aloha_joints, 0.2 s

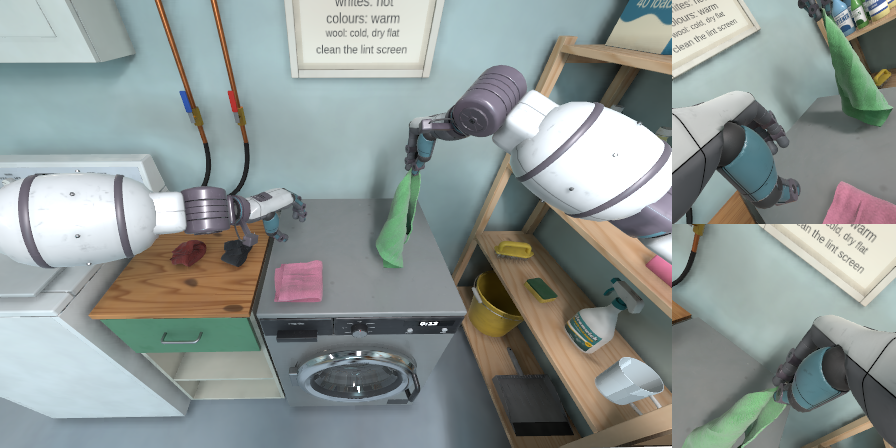R joints 82 50 -54 110 50 -74 42, 770 -201 1198, 20 4 -98, 96 17 20, 0, tips 21 47 154, 31 66 156, 6 68 153. L joints 106 58 -108 117 30 -28 62, 702 122 1053, 31 -22 -93, -76 53 -38, 50, tips 21 -23 153, 29 -94 155, 6 -93 155. Torso joints 531. Base. Head 0 40. Camera 160 0 1517, 76 0 -64, 0 -100 0
[1.855, 1.012, -1.890, 2.048, 0.527, -0.484, 1.089, 0.42, 0.021, -0.023, 0.153, 0.029, -0.094, 0.155, 0.006, -0.093, 0.155, 1.435, 0.879, -0.941, 1.918, 0.871, -1.299, 0.728, 0.00, 0.021, 0.047, 0.154, 0.031, 0.066, 0.156, 0.006, 0.068, 0.153, 0.531, 0.000, 0.000, 0.000, 0.000, 0.700]

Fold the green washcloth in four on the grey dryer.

[1.855, 1.012, -1.890, 2.048, 0.527, -0.484, 1.089, 0.42, 0.021, -0.023, 0.153, 0.029, -0.094, 0.155, 0.006, -0.093, 0.155, 1.435, 0.879, -0.941, 1.918, 0.871, -1.299, 0.728, 0.00, 0.023, 0.063, 0.149, 0.029, 0.052, 0.150, 0.006, 0.068, 0.153, 0.531, 0.000, 0.000, 0.000, 0.000, 0.700]
